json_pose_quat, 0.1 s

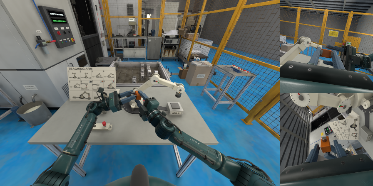R 521 5 251, 86 50 11, -6 31 -95, 48. L 524 40 265, 25 -93 26, -96 -26 -2, 37. Base. Head 0 36. Camera 117 0 571, 81 0 -59, 0 -100 0
{"right": {"position": [0.521, 0.005, 0.251], "rotation": [0.693, -0.522, 0.418, -0.269], "gripper": 0.048}, "left": {"position": [0.524, 0.040, 0.265], "rotation": [0.476, 0.481, -0.375, 0.633], "gripper": 0.037}, "base": [0.000, 0.000, 0.000], "head": [-0.002, 0.629]}

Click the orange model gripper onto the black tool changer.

{"right": {"position": [0.532, 0.011, 0.252], "rotation": [0.692, -0.523, 0.418, -0.268]}, "left": {"rotation": [0.477, 0.480, -0.375, 0.634], "gripper": 0.000}}
